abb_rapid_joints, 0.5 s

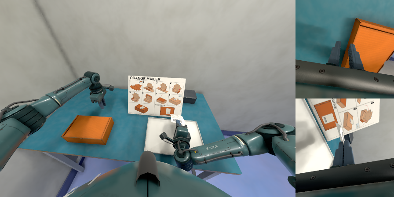R joints 57 39 -114 121 -28 -101 25, 435 -171 156, 95 -17 -26, 25 -6 97, 0. L joints 66 35 -66 61 69 -91 -71, 574 300 151, -3 1 -100, -100 5 3, 19. Torso joints 455. Base. Head 0 42. Camera 113 0 630, 74 0 -67, 0 -100 0
T_ROB_R: MoveAbsJ [57.4,39.1,-114.4,121.2,-27.9,-100.5,25.2], vmax, fine, tool0;
T_ROB_R: g_MoveTo 0.0;
T_ROB_L: MoveAbsJ [66.3,35.2,-65.9,60.8,68.9,-90.7,-71.2], vmax, fine, tool0;
T_ROB_L: g_MoveTo 19.4;
Set_torso [454.8];
Set_base [0.0,0.0,0.0];
Set_head [0.0,41.9];

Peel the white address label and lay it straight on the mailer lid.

T_ROB_R: MoveAbsJ [57.4,39.1,-114.4,121.2,-27.9,-100.6,25.2], vmax, fine, tool0;
T_ROB_R: g_MoveTo 0.1;
T_ROB_L: MoveAbsJ [66.3,35.2,-65.9,60.9,68.9,-90.7,-71.2], vmax, fine, tool0;
Set_base [-15.7,67.5,1.7];
Set_head [0.2,41.9];
